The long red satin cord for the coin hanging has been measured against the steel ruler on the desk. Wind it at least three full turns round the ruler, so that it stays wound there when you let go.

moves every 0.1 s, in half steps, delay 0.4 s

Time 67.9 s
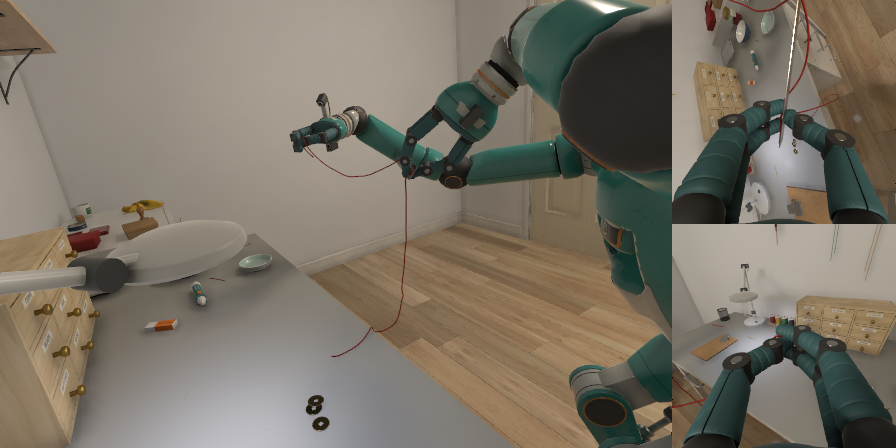C518 R476527446446505416416500554000t500503643i512500645m488498645e572561495 L528527396434569531572569502000t500506644i512496647m488495646e548506308

R551578496488470508500 L459442503e504484513
R557562496489470505500 L454452505
R567552496492476502500 L445464505
R581542494494488502500 L437472505
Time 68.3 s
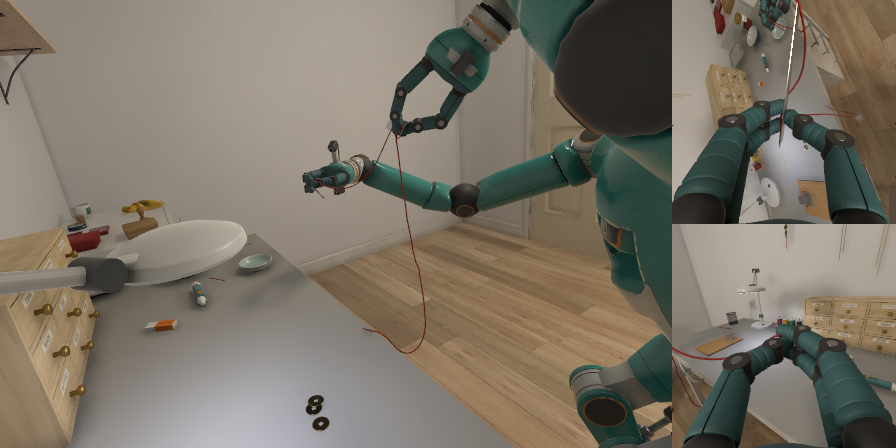C518 R481547446454493411411500546000t500503643i512500645m488498645e576576493 L524513397434569531573569501000t500506644i512496647m488495646e549502311

R595528490496500501500 L429480506
R603512490498508501500 L425490507
R605490489502510499500 L425506507
R605470489504510499500 L425518507
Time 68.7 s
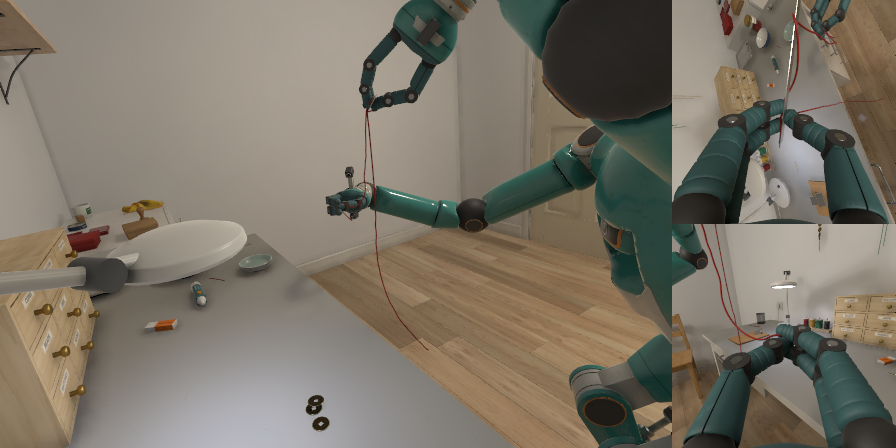C518 R495559445472485405404500528000t500503643i512500645m488498645e581586491 L513503398434569531573569501000t500506644i512496647m488495646e549500315

R597452489506510498500e569510551 L431530507
R588438490510510497500e550484561 L439540505
R578424490513508494500e526462561 L447550504
R565412494515506494500e503440562 L455558504
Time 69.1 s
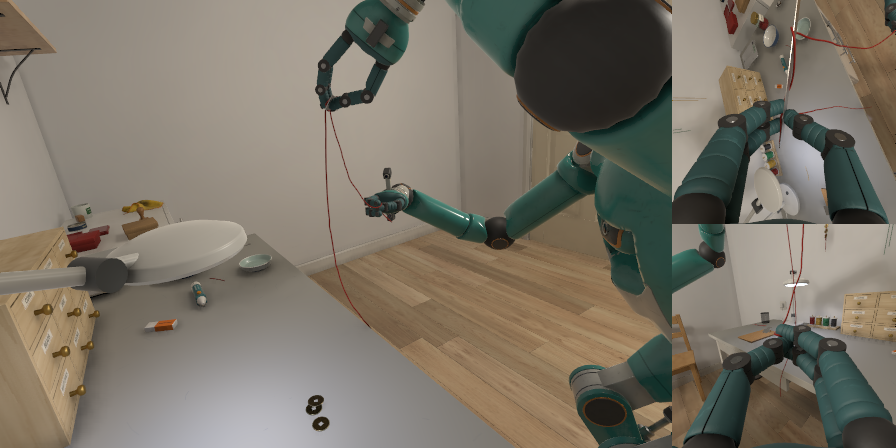C518 R520559443465485408407500536000t500503643i512500645m488498645e604605499 L495503400434569531573569501000t500506644i512496647m488495646e545503319

R551402496515504494500e480416562 L467564501
R534396497515502494500 L479568500
R516394500516500491500 L492572500e496526480
R499392502518500491500 L504574501e500522477
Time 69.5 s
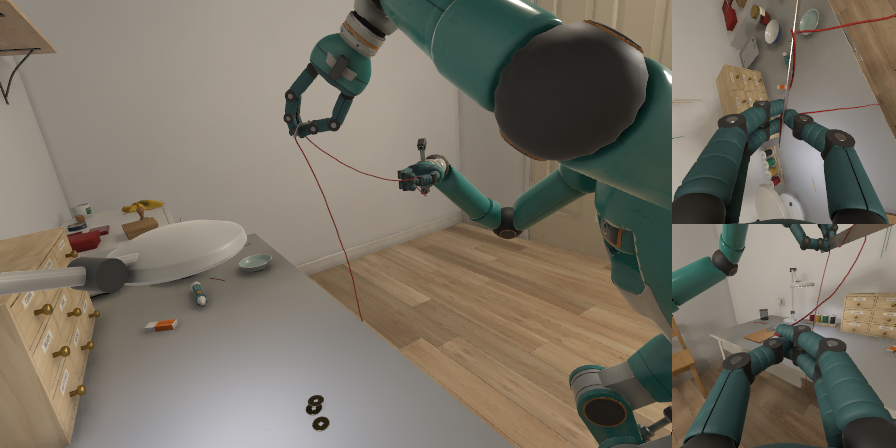C518 R537543442458495410409500543000t500503643i512500645m488498645e611597513 L483513401434569531573569501000t500506644i512496647m488495646e542508320

R481392505516498491500 L520570498
R462396506517494493500 L532568497
R444408509515492494500 L544560494
R430418511513492494500 L557552494
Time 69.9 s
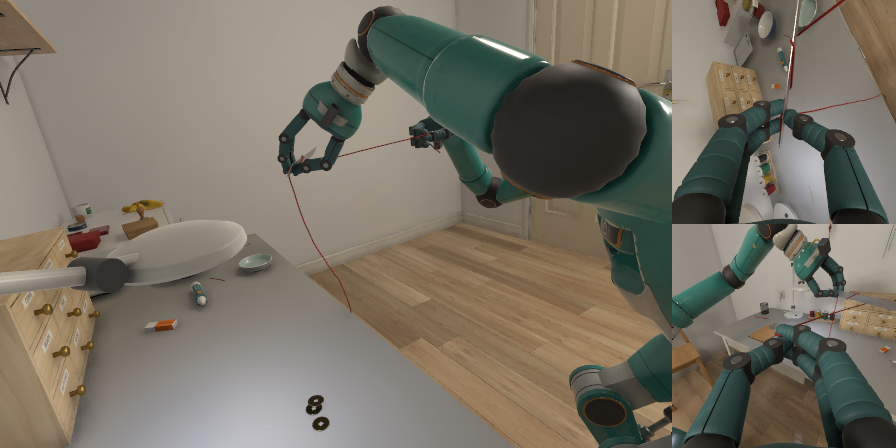C518 R541523441457507410410500543000t500503643i512500645m488498645e605580521 L481527401434569531572569502000t500506644i512496647m488495646e541513317

R420432512512492497500 L565540494
R410448513508490498500 L571526494
R406468512504488499500 L573514494
R408490512502490499500 L571502493e512486490
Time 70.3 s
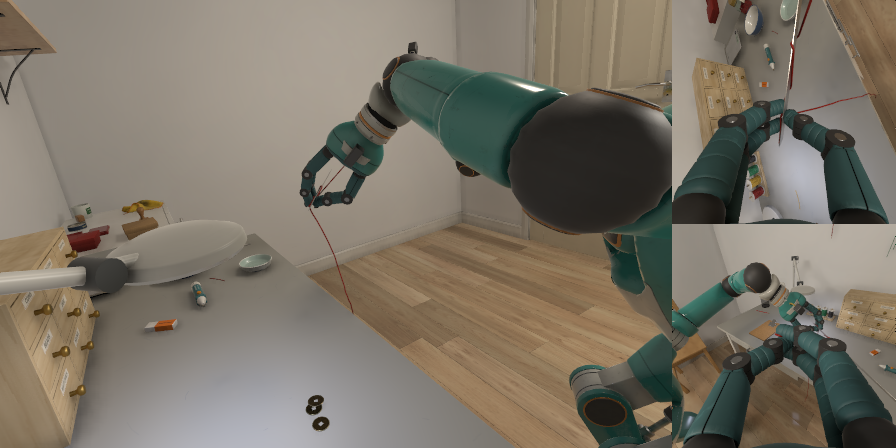C518 R529500443463522410407500538000t500503643i512500645m488498645e587549517 L491542400434568531572569502000t500506644i512496647m488495646e542518310

R412504510501492502500 L567492494e512480492
R413518510497494503500 L565480494
R415532509492498502500 L565470494
R424548509488508503500 L559458494
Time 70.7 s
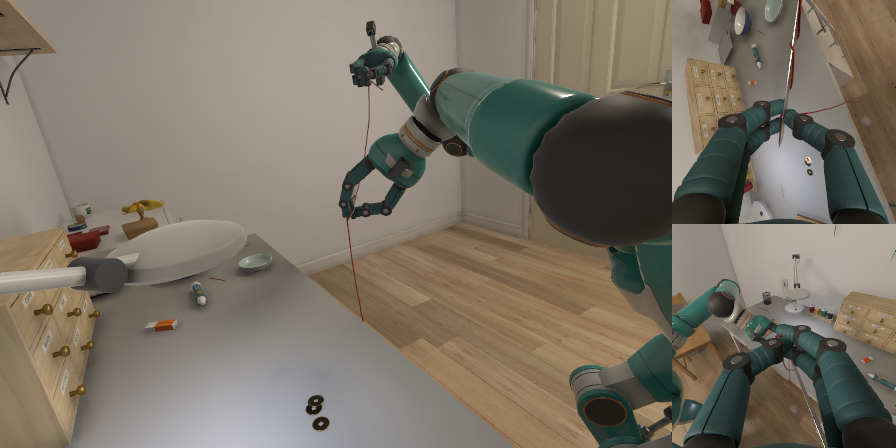C518 R510493446472527408404500529000t500503643i512500645m488498645e576533503 L506546398434568531572569502000t500506644i512496647m488495646e544518306

R432562509487520506500 L553448496
R443580510485526506500 L545436498
R458592508481524507500 L535426498
R477602507479514508500 L520418498e513462515
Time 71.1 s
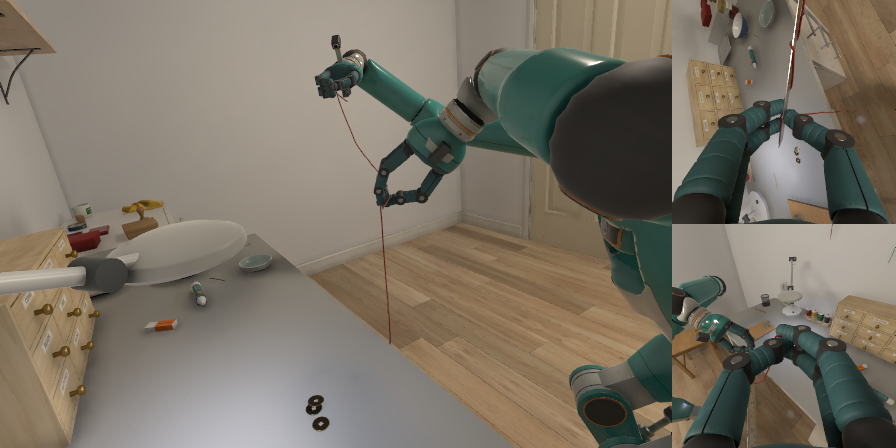C518 R493499447473522406404500528000t500503643i512500645m488498645e570526492 L520540396434568531572569502000t500506644i512496647m488495646e546513306

R497606505477502508500 L506414498e512464513
R517602501478490510500 L492416500e507472517
R533594499480480510500 L478424502e504478520
R547582497483474507500 L465434502
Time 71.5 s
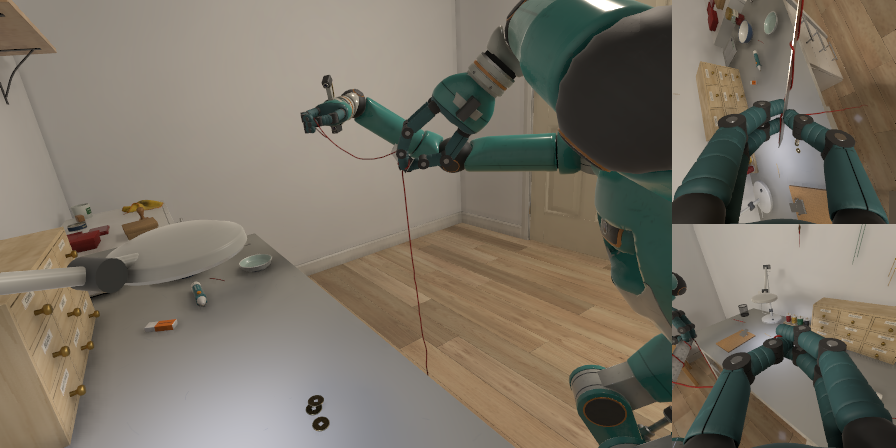C518 R483515449458510410409500542000t500503643i512500645m488498645e571544496 L527526396434568531572569502000t500506644i512496647m488495646e548508308

R559566496485476504500 L455444502
R573550494488486503500e549576517 L445456505
R587540492492500502500 L437466505
R583526491494506502500 L441476506
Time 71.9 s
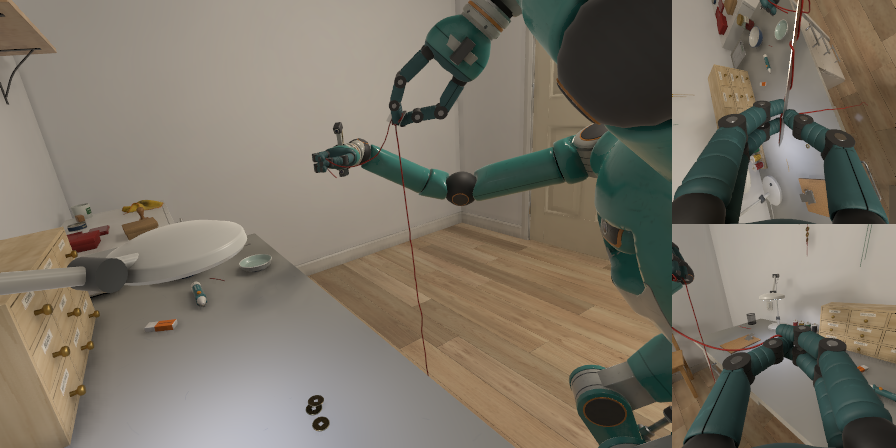C518 R489536449467493406406500534000t500503643i512500645m488498645e575568497 L524509396434569530573569501000t500506644i512496647m488495646e550501311

R562512493496506501500 L455488504
R536502494 L473496501
R514500498
R502500499500500500500
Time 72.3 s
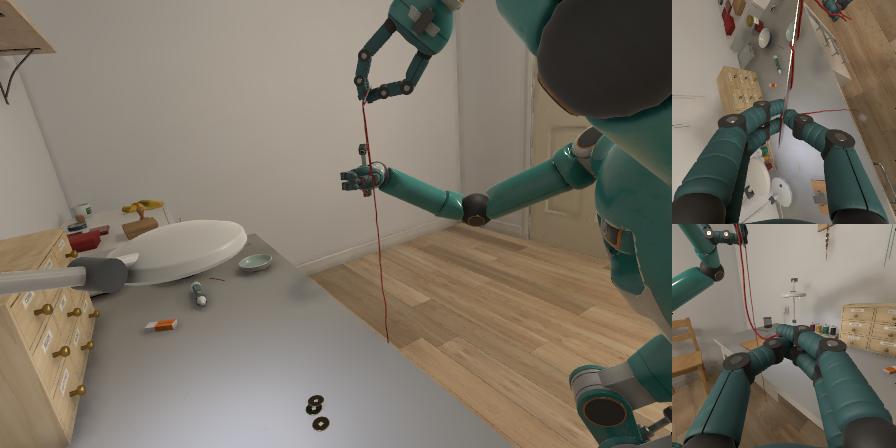C518 R508547448471484405404500529000t500503643i512500645m488498645e590590501 L511499398434569531573569501000t500506644i512496647m488495646e548500317

R500500500
hold
hold
hold
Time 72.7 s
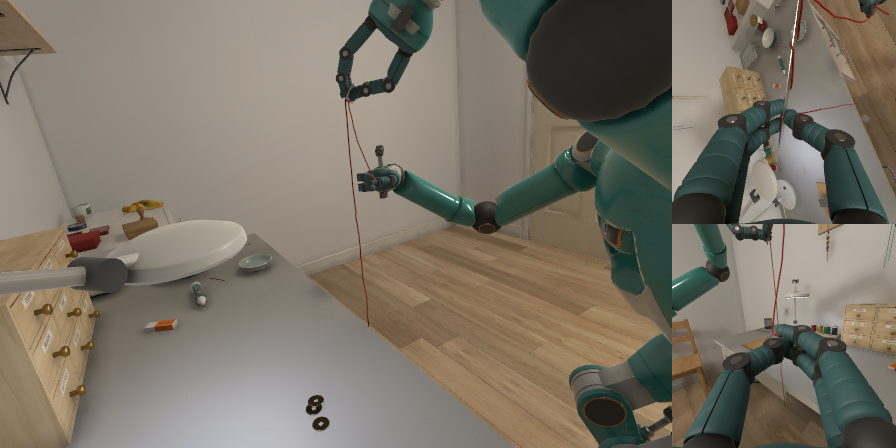C518 R512547447470483406405500530000t500503643i512500645m488498645e594593503 L507499398434569531572569501000t500506644i512496647m488495646e547500317

hold
hold
hold
hold
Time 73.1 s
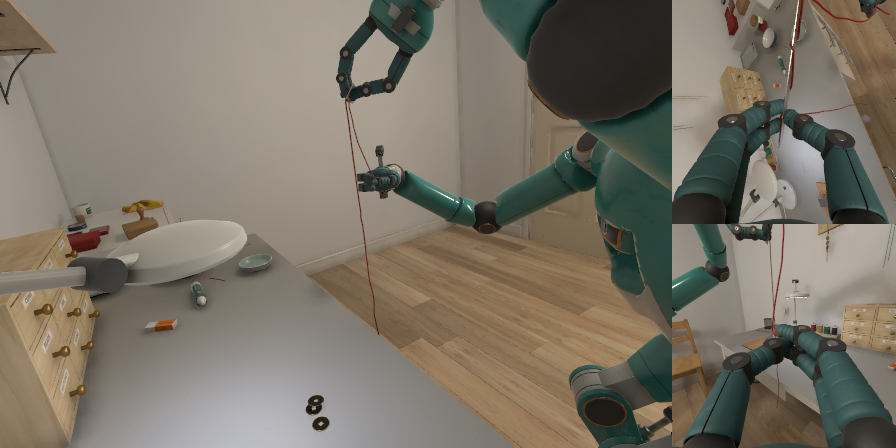C518 R512547447470483406405500530000t500503643i512500645m488498645e594593503 L507499398434569531572569501000t500506644i512496647m488495646e547500317

hold
hold
hold
hold
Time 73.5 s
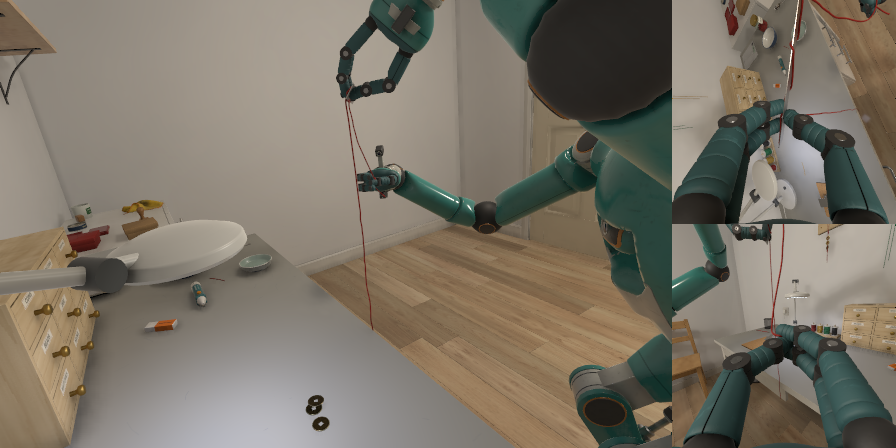C518 R512547447470483406405500530000t500503643i512500645m488498645e594593503 L507499398434568531572569501000t500506644i512496647m488495646e547500317

hold
hold
hold
hold
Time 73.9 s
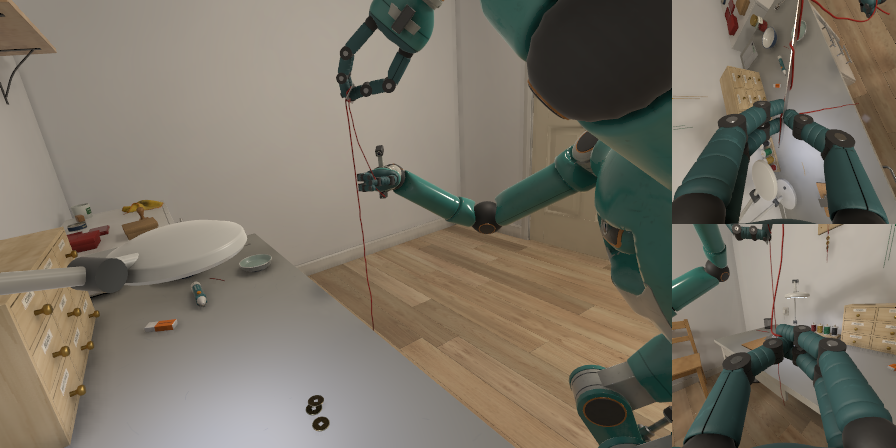C518 R512547447470483406405500530000t500503643i512500645m488498645e594593503 L507499398434568531572569501000t500506644i512496647m488495646e547500317

hold
hold
hold
hold
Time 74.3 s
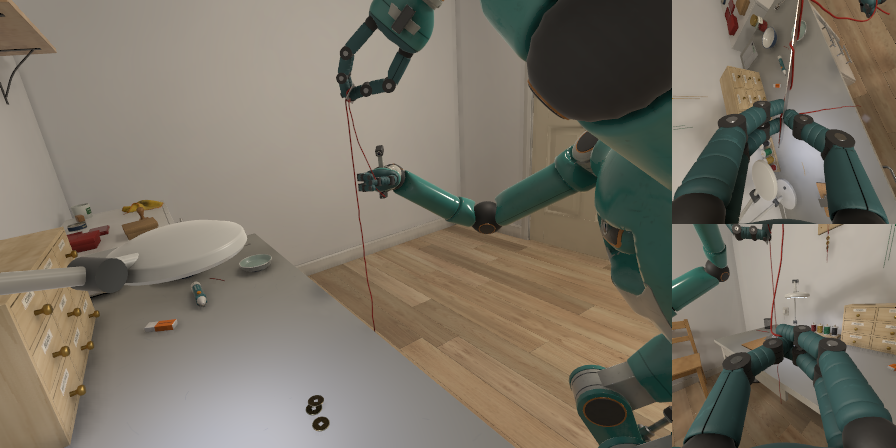C518 R512547447470483406405500530000t500503643i512500645m488498645e594593503 L507499398434568531572569501000t500506644i512496647m488495646e547500317

hold
hold
hold
hold
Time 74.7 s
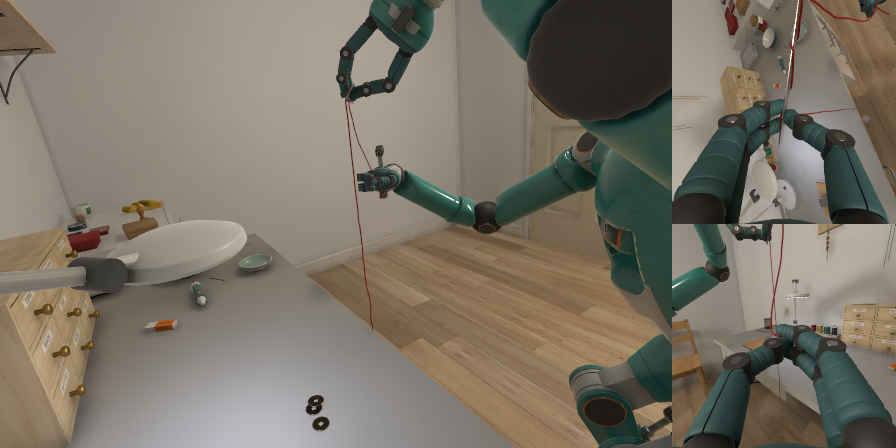C518 R512547447470483406405500530000t500503643i512500645m488498645e594593503 L507499398434568531572569501000t500506644i512496647m488495646e547500317

hold
hold
hold
hold
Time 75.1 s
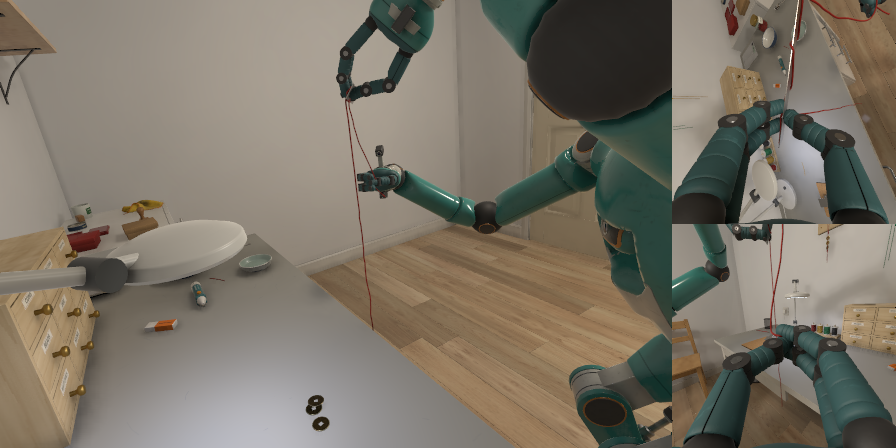C518 R512547447470483406405500530000t500503643i512500645m488498645e594593503 L507499398434568531572569501000t500506644i512496647m488495646e547500317

hold
hold
hold
hold
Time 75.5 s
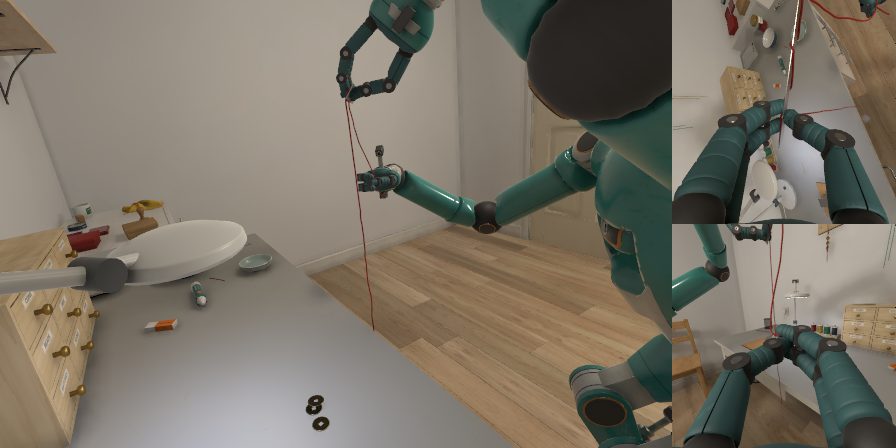C518 R512547447470483406405500530000t500503643i512500645m488498645e594593503 L507499398434568531572569501000t500506644i512496647m488495646e547500317

hold
hold
hold
hold
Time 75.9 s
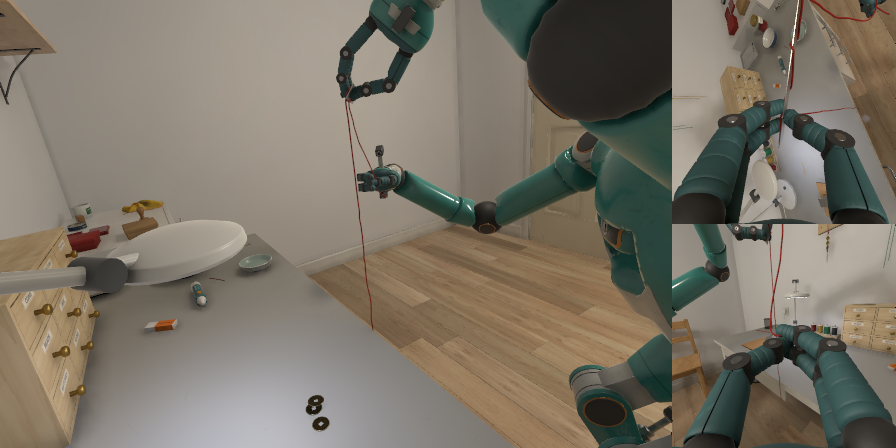C518 R512547447470483406405500530000t500503643i512500645m488498645e594593503 L507499398434568531572569501000t500506644i512496647m488495646e547500317

hold
hold
hold
hold
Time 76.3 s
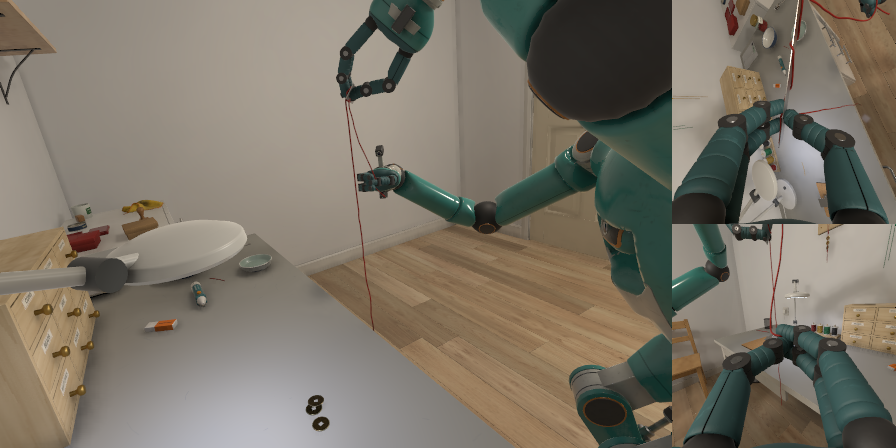C518 R512547447470483406405500530000t500503643i512500645m488498645e594593503 L507499398434568531572569501000t500506644i512496647m488495646e547500317

hold
hold
hold
hold
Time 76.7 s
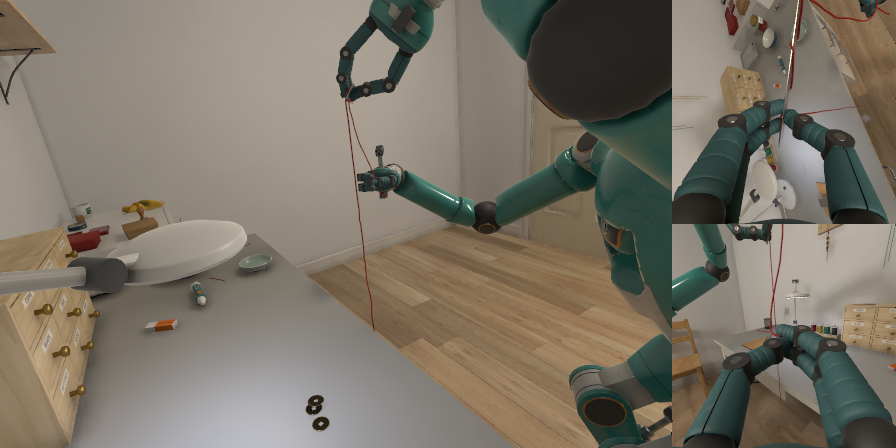C518 R512547447470483406405500530000t500503643i512500645m488498645e594593503 L507499398434568531572569501000t500506644i512496647m488495646e547500317

hold
hold
hold
hold
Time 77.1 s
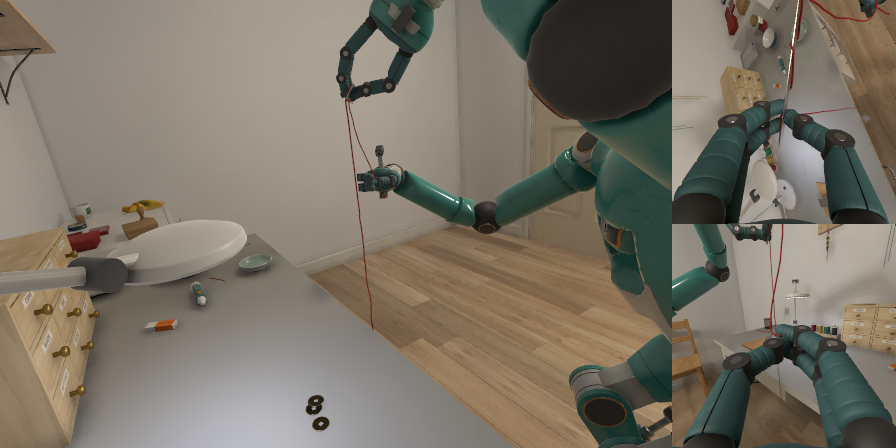C518 R512547447470483406405500530000t500503643i512500645m488498645e594593503 L507499398434568531572569501000t500506644i512496647m488495646e547500317

hold
hold
hold
hold
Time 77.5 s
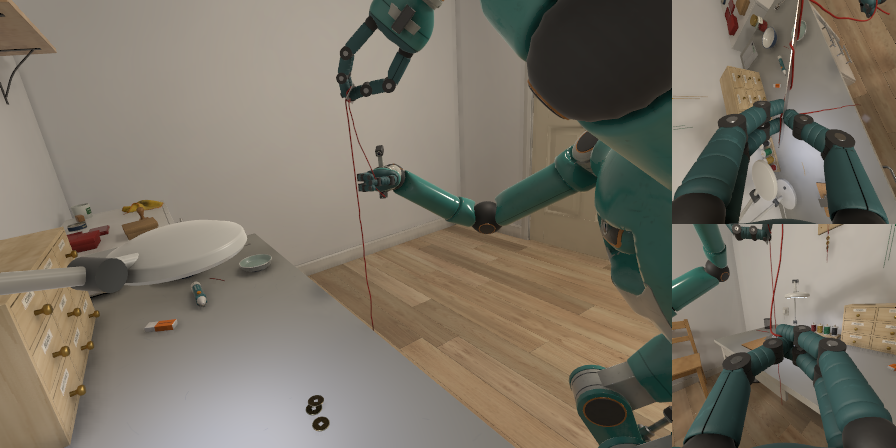C518 R512547447470483406405500530000t500503643i512500645m488498645e594593503 L507499398434568531572569501000t500506644i512496647m488495646e547500317

hold
hold
hold
R518496499502504499500 L486500502
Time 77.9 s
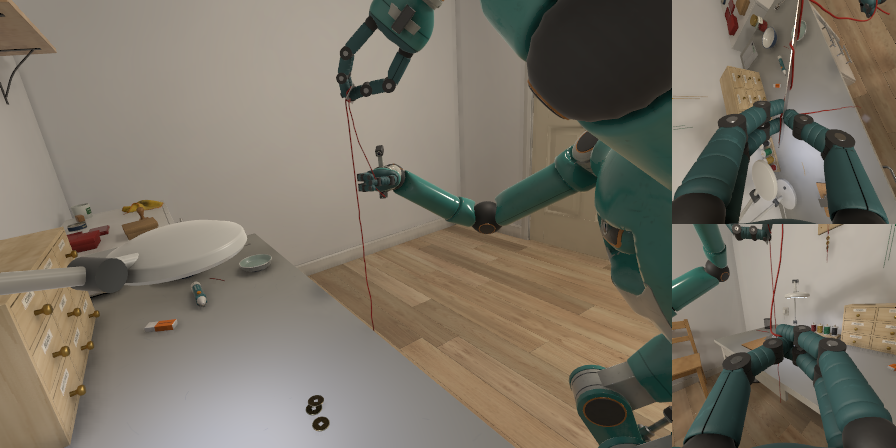C518 R512547447470483406405500530000t500503643i512500645m488498645e594593503 L507499398434568531572569501000t500506644i512496647m488495646e547500317

R541490497502506499500 L471504502
R563476495506508498500 L455514504
R579460492509512495500 L443524506
R583442491511512495500 L443536506
R574426491513510494500 L451546503e490520494
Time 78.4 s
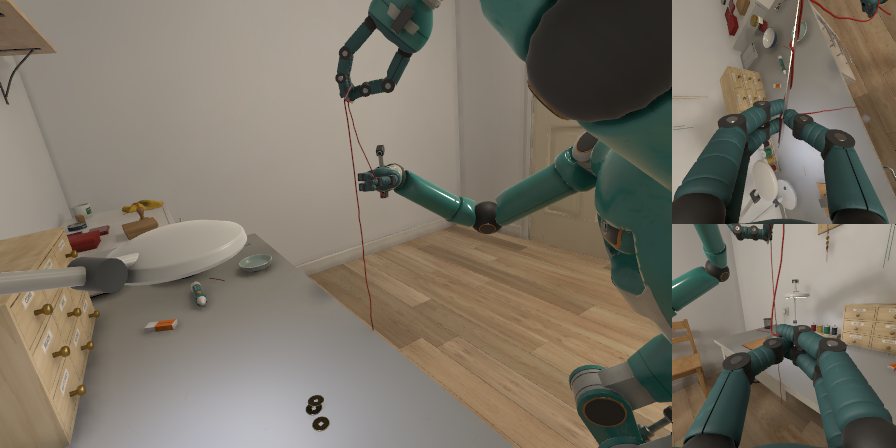C518 R514547447469484406405500532000t500503643i512500645m488498645e596594504 L506499398434569531572569502000t500506644i512496647m488495646e547500318

R557412494517508493500 L463558502e492522488
R537402498519506493500 L475564501
R515396502520502490500 L492568500
R495396504520498490500 L508568500
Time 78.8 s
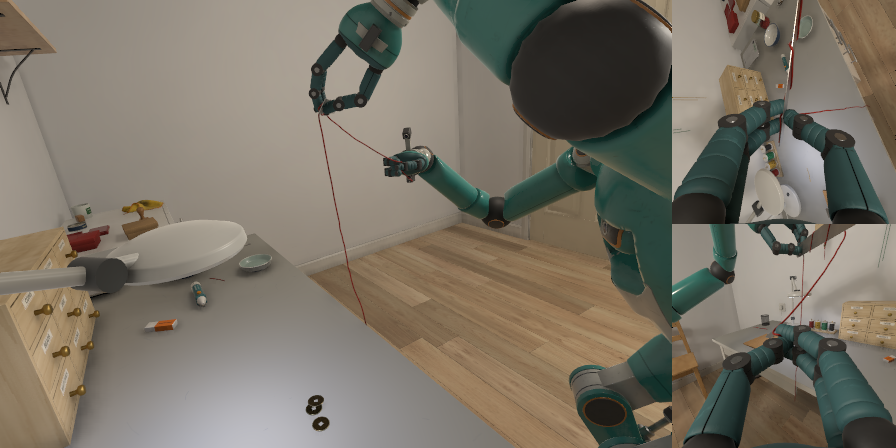C518 R531536446460492409408500540000t500503643i512500645m488498645e607588517 L494505399434569531573569501000t500506644i512496647m488495646e544505318

R475400507518496491500 L526564497
R455406509517492493500 L540558495500498500500
R435420512513490494500 L555546495
R418436513510486497500 L565536494
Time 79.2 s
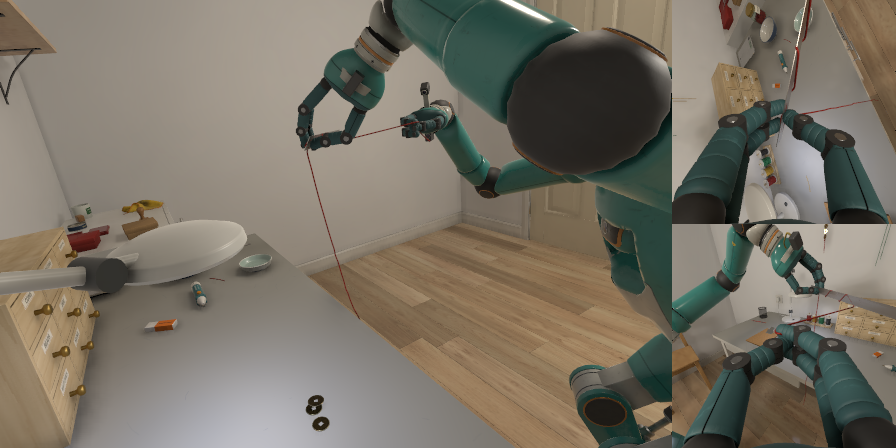C518 R537515446457508410410500543000t500503643i512500645m488498645e601563525 L490519400434569531572569501000t500506644i512496646m488494647e543511314

R410460513506486498500 L571516493e514492482
R408482512502484499500 L573502492e515484485
R410508513497484503500 L571484493
R414530512493486504500 L567468494
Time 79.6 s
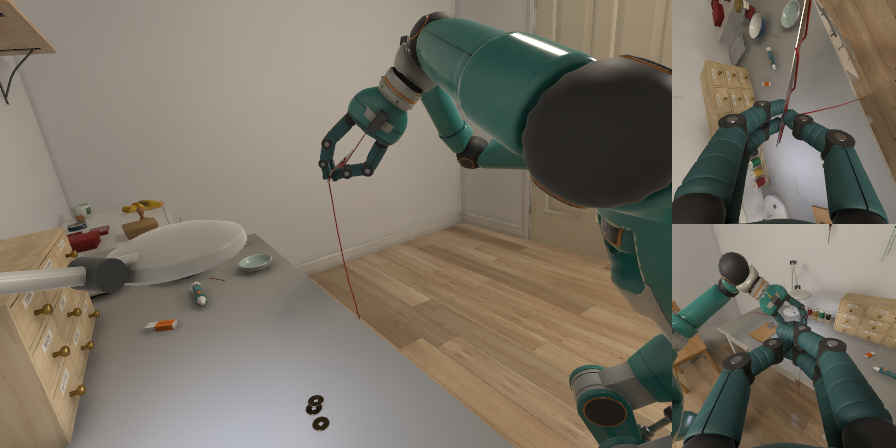C518 R528498447463520409407500538000t500503643i512500645m488498645e589546519 L498530399434568531572569502000t500506644i512496646m488494647e544513310

R422554510487492504500 L559452496
R436576508483496505500 L551436496
R457594510478500504500 L535422498
R485600506476500505500 L515416500502500499500e511464518
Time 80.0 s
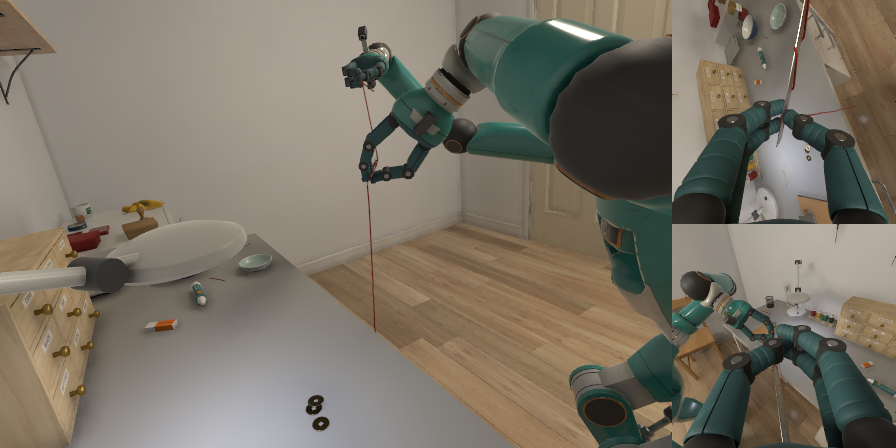C518 R509494450475522406403500526000t500503643i512500645m488498645e576533504 L514531397433568530572569502000t500506644i512496646m488494647e547511307

R515600502477500507500 L494416500e509468518
R543590498479502506500 L471422500e504476522
R565572496484506502500e567628546 L455438504
R582548496490512501500e581606550 L443456506
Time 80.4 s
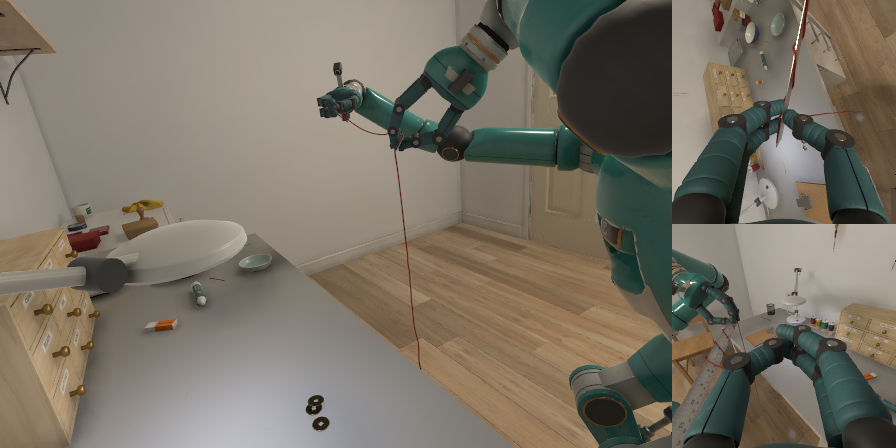C518 R495512452479507403402500521000t500503643i512500645m488498645e572547499 L525515395434568530572569502000t500506644i512496647m488494647e549502310

R592524493494514502500e587580550 L439472505
R599498489500516500500 L435492504
R596472487506518498500 L435512504
R587444490510516497500 L443532504
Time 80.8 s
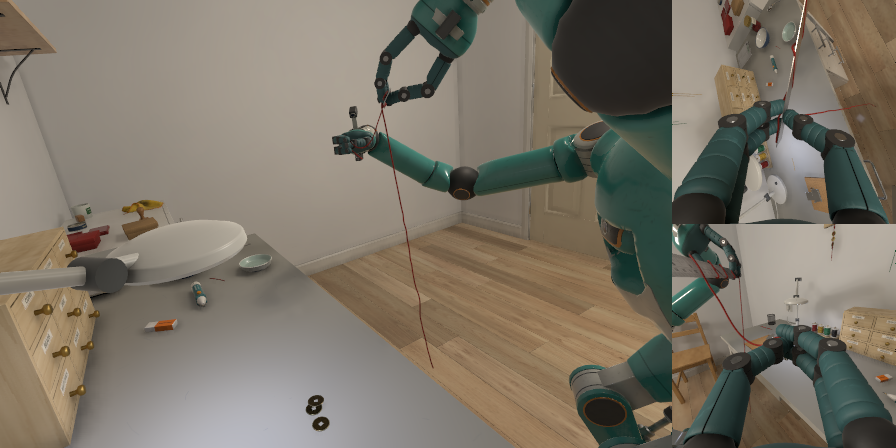C518 R506529451475493403403500525000t500503643i512500645m488498645e586575508 L518500396434569531573569502000t500506644i512496646m488494647e549499315

R569424493513512494500 L457544504
R545408496519506493500 L475556501
R516402500521502492500 L494560500
R485402506519496493500 L516560498500500500500
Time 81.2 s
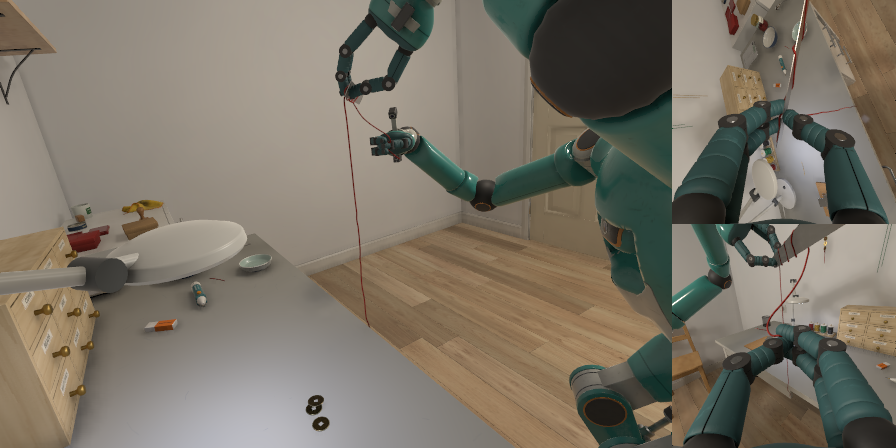C518 R523527450463493407407500537000t500503643i512500645m488498645e600580517 L505499397434569531573569502000t500506644i512496646m488494647e547500317

R459410509515490494500 L536552496
R435428512511484495500 L554538493
R419454515505480496500 L567518494
R413488514500478500500 L571494493e516480491
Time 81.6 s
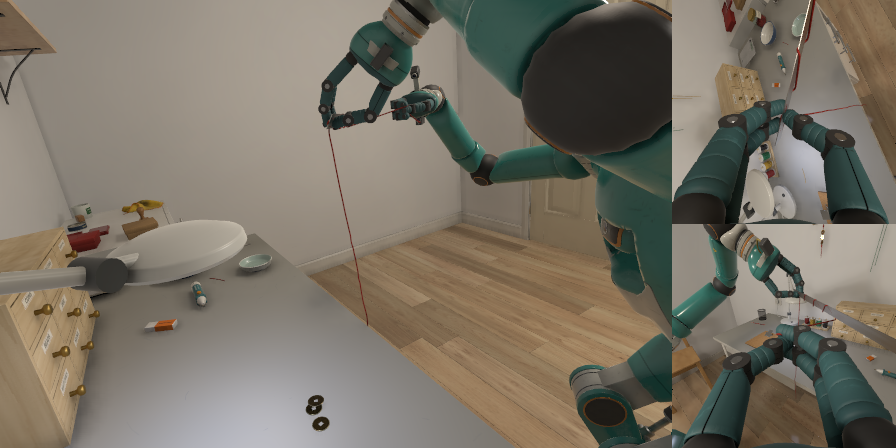C518 R533506450458508410409499542000t500503643i512500645m488498645e598555525 L500512398434568531572569502000t500506644i512496646m488494647e545507313

R418520513495478504500 L567472494
R437546512488482503500 L555452495
R455556509484488502500 L539446497
R473550508487494504500 L523454500
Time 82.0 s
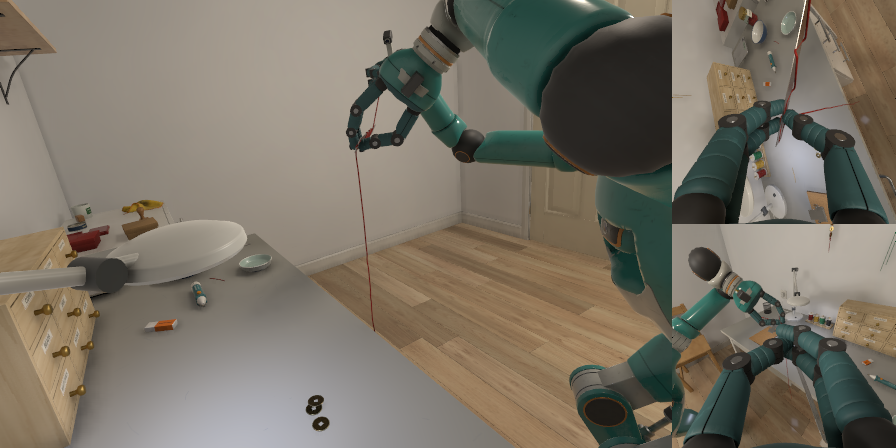C518 R518494452471516406405500530000t500503643i512500645m488498645e582539511 L513518396434568531572569502000t500506644i512496646m488494647e547507309

R491534505492498502500 L510468499
hold
R500504500
hold
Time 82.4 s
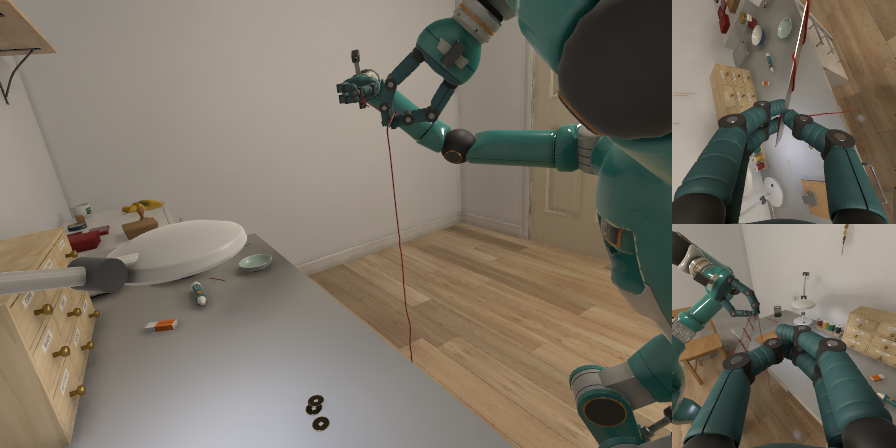C518 R506503454483508402402500518000t500503643i512500645m488498645e576544504 L523508395433568531572569502000t500506644i512496646m488494647e549501311

hold
hold
hold
hold
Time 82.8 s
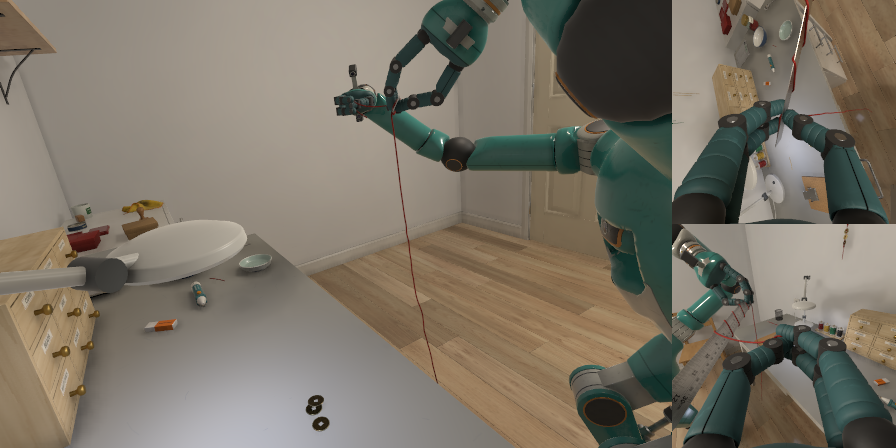C518 R506506454483505402401500517000t500503643i512500645m488498645e576546504 L524506395434568530572569502000t500506644i512496646m488494647e550500312

hold
hold
hold
hold
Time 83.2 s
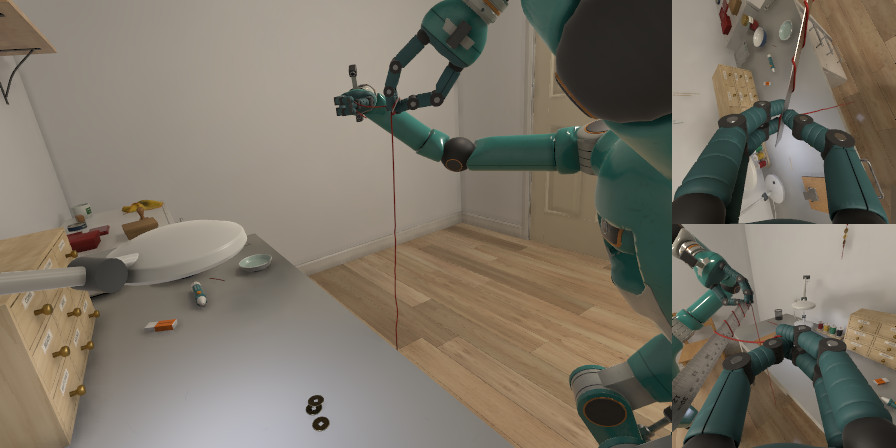C518 R505506454483505402402500517000t500503643i512500645m488498645e576546504 L524506395434568530572569502000t500506644i512496646m488494647e550500312

hold
hold
hold
hold
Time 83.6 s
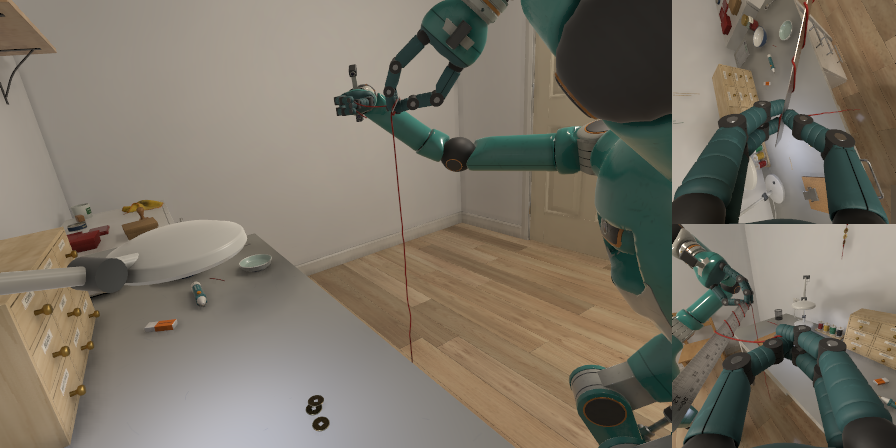C518 R505506454483505402402500517000t500503643i512500645m488498645e576546504 L524506395434568530572569502000t500506644i512496646m488494647e550500312

hold
hold
hold
hold
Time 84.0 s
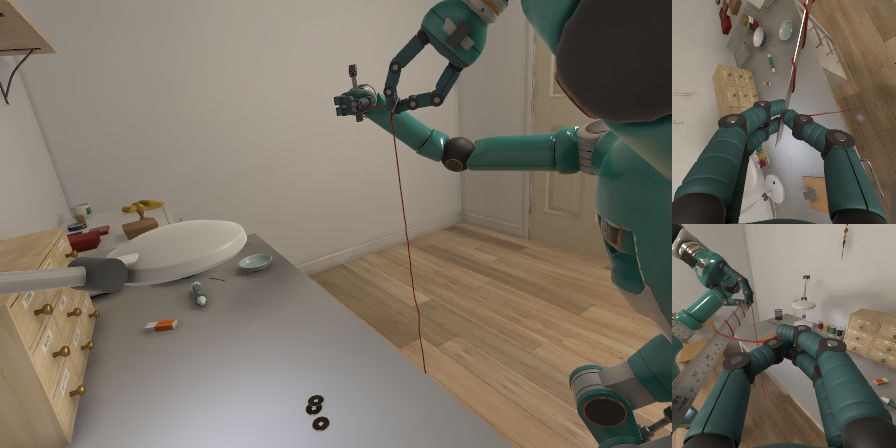C518 R505506454483505402402500517000t500503643i512500645m488498645e576546505 L524506395434568530572569502000t500506644i512496646m488494647e550500312

hold
hold
hold
hold
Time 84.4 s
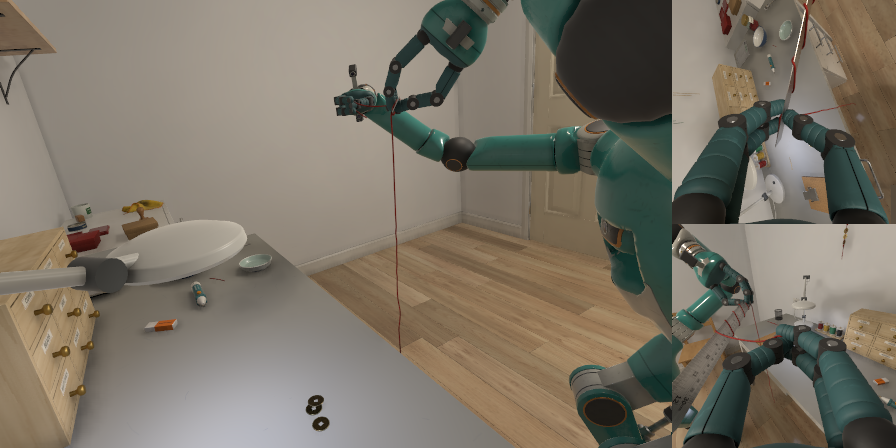C518 R505506454483505402402500517000t500503643i512500645m488498645e576546505 L524506395434568530572569502000t500506644i512496646m488494647e550500312

hold
hold
hold
hold
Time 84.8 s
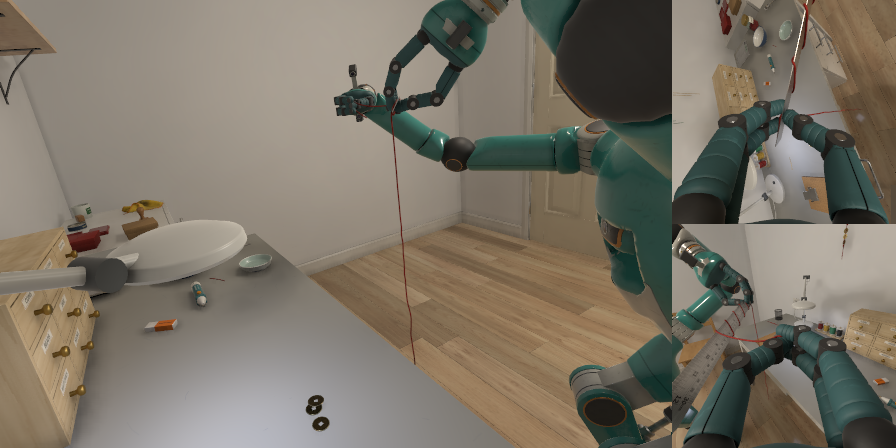C518 R505506454483505402402500517000t500503643i512500645m488498645e576546504 L524506395434568530572569502000t500506644i512496646m488494647e550500312

hold
hold
hold
hold
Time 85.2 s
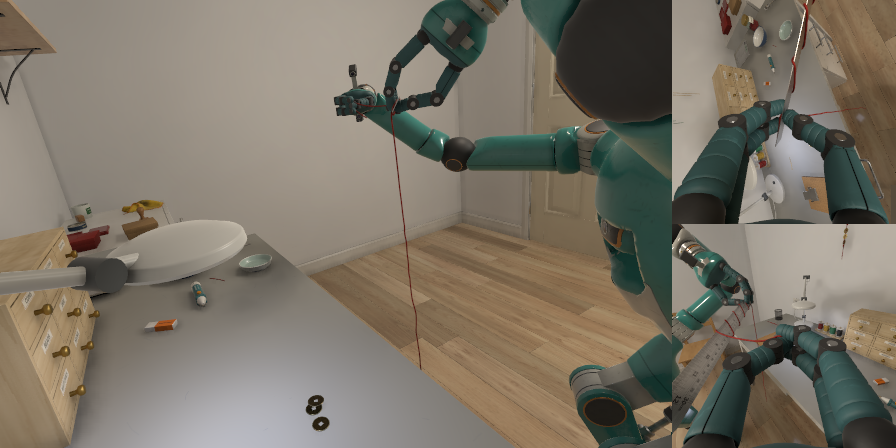C518 R505506454483505402402500517000t500503643i512500645m488498645e576546504 L524506395434568530572569502000t500506644i512496646m488494647e550500312

hold
hold
hold
hold
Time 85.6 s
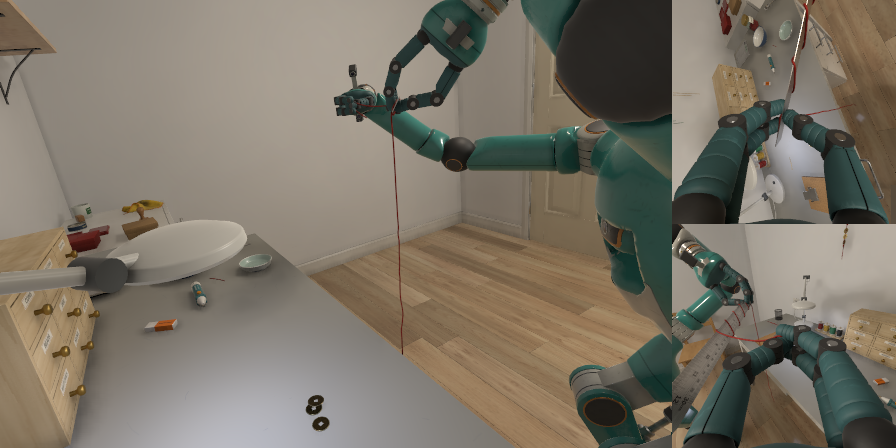C518 R505506454483505402402500517000t500503643i512500645m488498645e576546504 L524506395434568530572569502000t500506644i512496646m488494647e550500312

hold
hold
hold
hold
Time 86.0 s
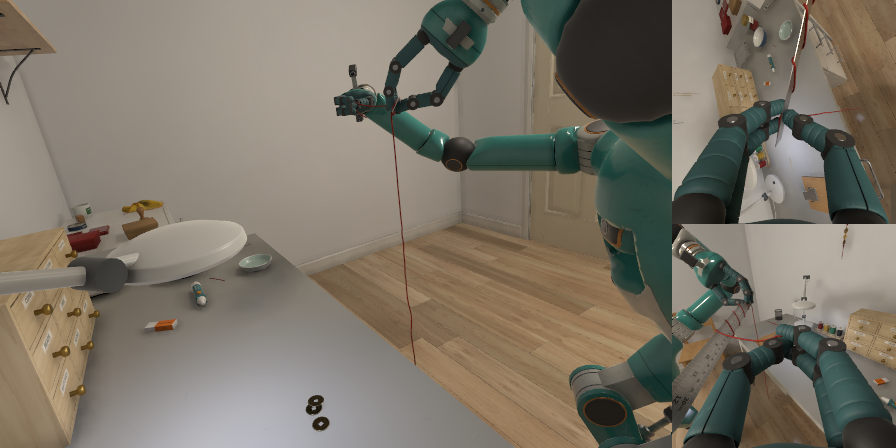C518 R505506454483505402402500517000t500503643i512500645m488498645e576546504 L524506395434568530572569502000t500506644i512496646m488494647e550500312

hold
hold
hold
hold
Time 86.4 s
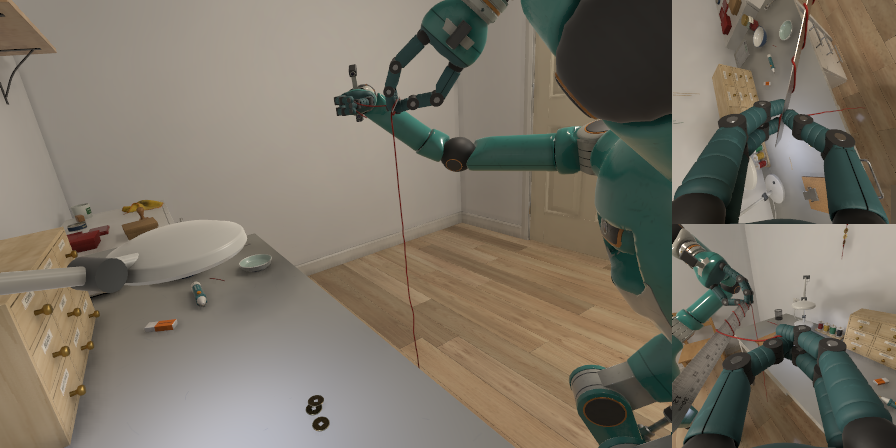C518 R505506454483505402402500517000t500503643i512500645m488498645e576546504 L524506395434568530572569502000t500506644i512496646m488494647e550500312

hold
hold
hold
hold
